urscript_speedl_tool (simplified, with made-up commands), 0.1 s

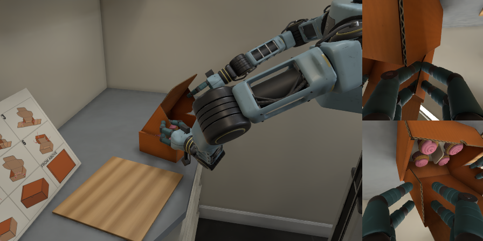R 61 443 1082, -79 60 -9, -10 -28 -95, 30, tips 19 -23 131, 19 23 131, -19 22 131, -19 -23 131. L -39 478 899, -63 2 78, -78 1 -63, 0, tips 19 4 129, 19 -8 132, -19 -8 131, -19 3 129. Base. Camera 1463, 1 45 89, 100 -3 0

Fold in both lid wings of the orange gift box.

right: speedl(in_tool([-0.059, -0.029, -0.100, -0.03, 0.34, -0.60]), a=5)
right: rq_move(187)
right: set_thumb([0.000, 0.000, 0.000])
right: set_index([0.000, 0.000, 0.000])
right: set_middle([0.000, 0.000, 0.000])
right: set_ring([0.000, 0.000, 0.000])
left: speedl(in_tool([0.000, 0.000, 0.000, 0.00, 0.00, 0.00]), a=5)
left: rq_move(254)
left: set_thumb([0.000, 0.000, 0.000])
left: set_index([0.000, 0.002, -0.011])
left: set_middle([0.000, -0.001, -0.010])
left: set_ring([0.000, -0.001, 0.010])
set_base([0.000, 0.000, 0.00])
